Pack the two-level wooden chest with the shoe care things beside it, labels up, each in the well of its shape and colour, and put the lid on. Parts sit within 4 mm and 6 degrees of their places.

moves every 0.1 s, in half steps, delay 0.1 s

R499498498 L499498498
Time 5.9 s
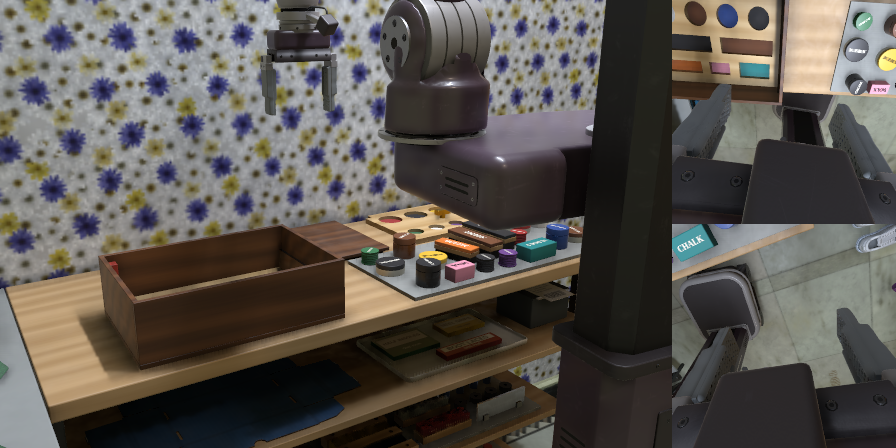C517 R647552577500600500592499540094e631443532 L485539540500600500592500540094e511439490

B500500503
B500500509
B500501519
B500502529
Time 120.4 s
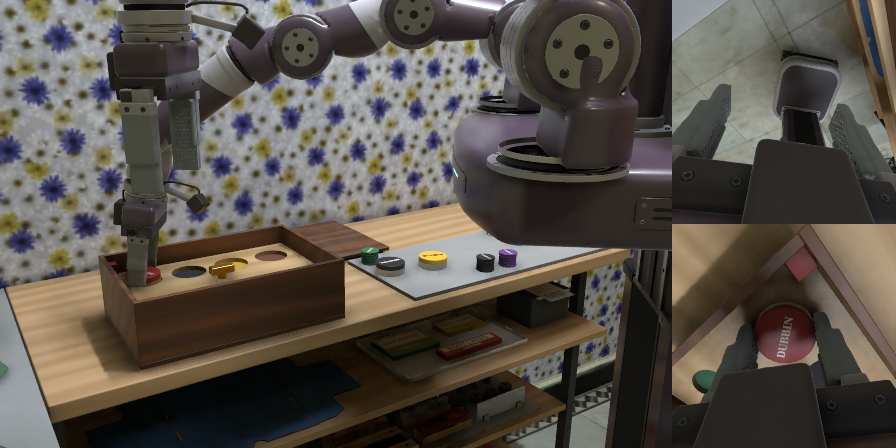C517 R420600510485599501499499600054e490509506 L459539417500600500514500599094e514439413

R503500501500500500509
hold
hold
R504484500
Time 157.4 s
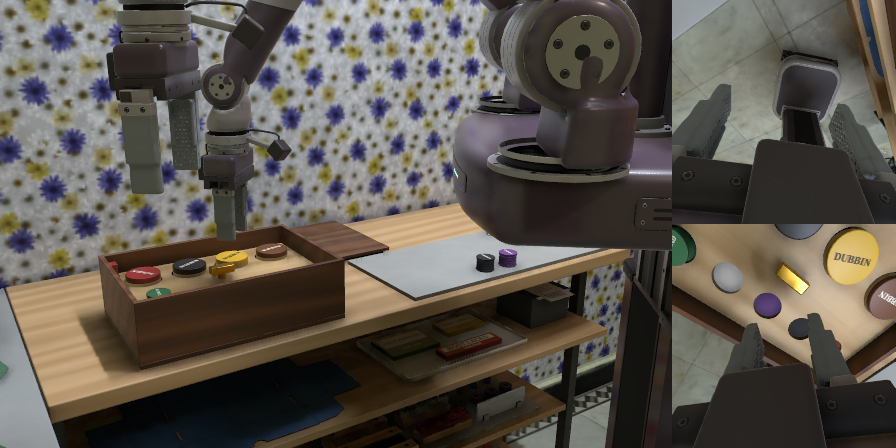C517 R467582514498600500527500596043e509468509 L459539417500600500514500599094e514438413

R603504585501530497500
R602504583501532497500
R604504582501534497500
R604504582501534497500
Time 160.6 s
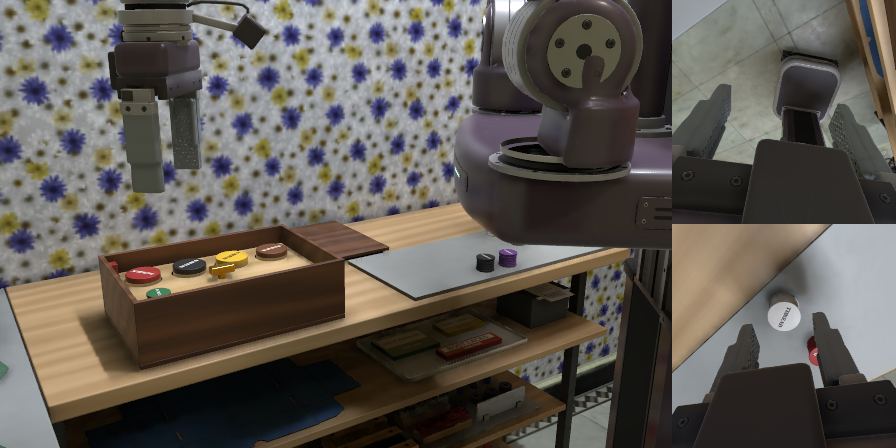C517 R589605616500600500600500500052e581494574 L459539417500600500514500599094e513438413

R504542498
R502532499
R501520497
R500508496
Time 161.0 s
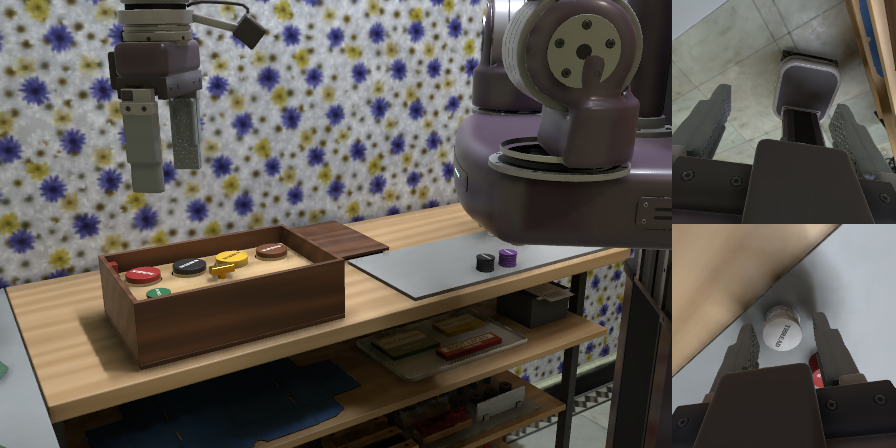C517 R589614616500600500600500500052e582501575 L459539417500600500514500599094e513438413

hold
hold
R500498500
R500498500500500500469
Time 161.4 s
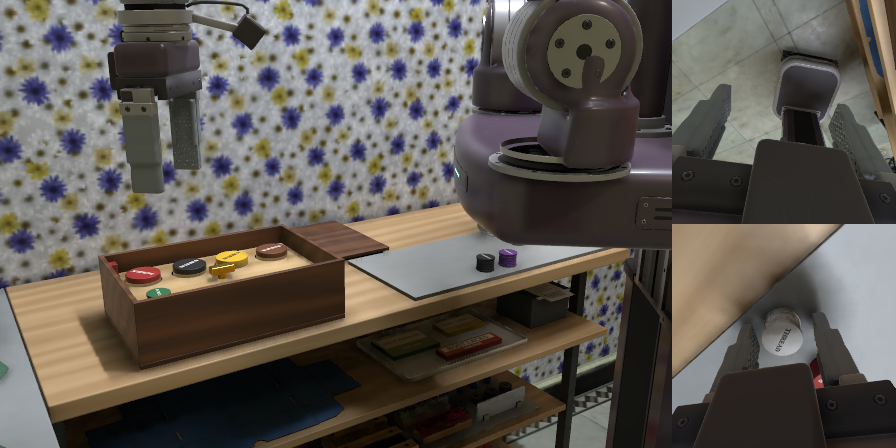C517 R589614616500600500600500500052e581501575 L459539417500600500514500599094e513438413

hold
hold
hold
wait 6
R498476496
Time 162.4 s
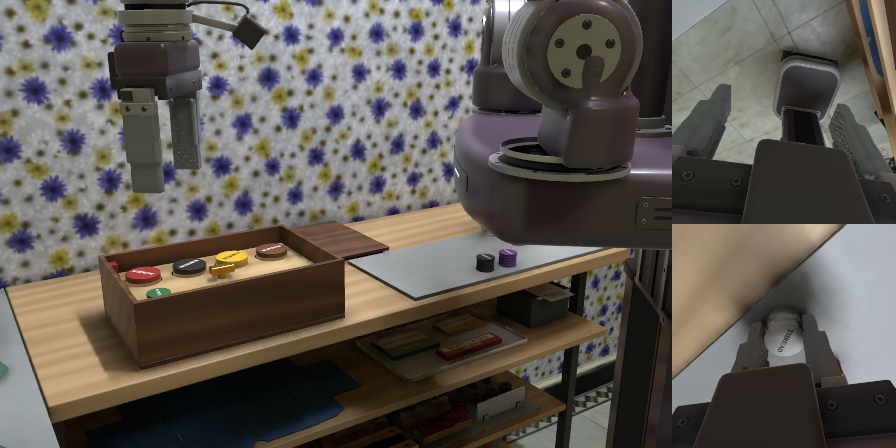C517 R589614616500600500600500500034e581501575 L459539417500600500514500599094e513438413

R493454492
R476438477500494500500
R451434456500488500500
R429440436500484500500
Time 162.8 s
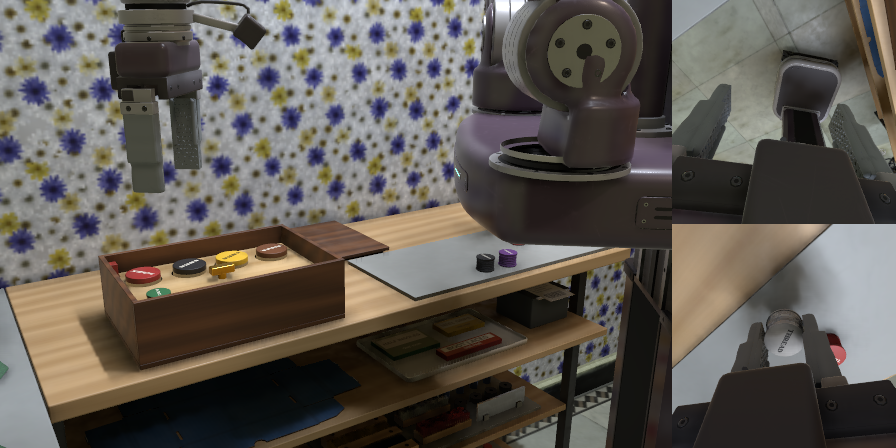C517 R584603611500600501600500505034e578488572 L459539417500600500514500599094e513438413

R413452424498480501500
R407464417498476501500
R406474415498472501500
R404478416496470502500
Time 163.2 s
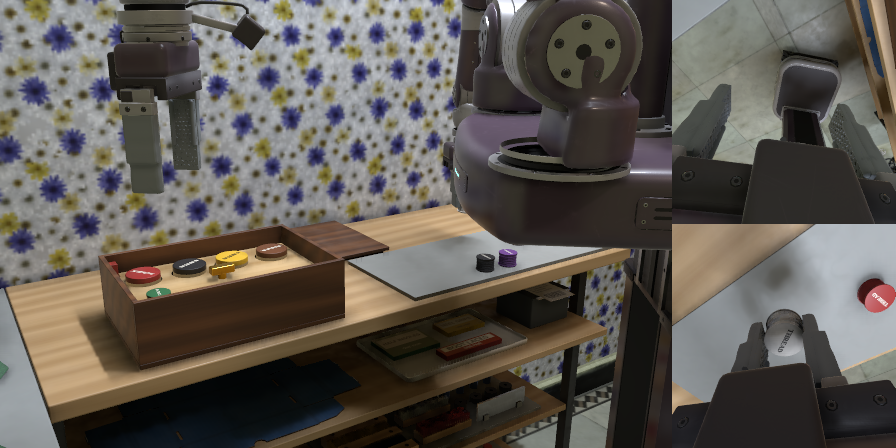C517 R564595594501600502598499522034e565474564 L459539417500600500514500599094e513438413

R403482414496468502500
R405482413498468501500
R405484413498466501500
R403484414499464503500
